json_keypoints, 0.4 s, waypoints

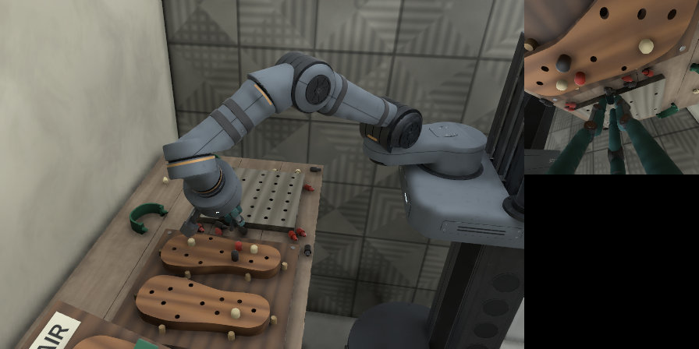R 532 193 59, -9 -56 -82, 94 23 -26, 19. Camera 340 926 648, 15 -83 -54, -98 -17 0
{"arm": {"points": [542.6, 260.5, 157.2, 513.2, 188.6, 63.7, 550.0, 197.4, 53.5]}}

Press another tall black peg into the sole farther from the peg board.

{"arm": {"points": [549.7, 271.7, 135.4, 522.7, 197.1, 43.5, 556.2, 207.1, 32.8]}}
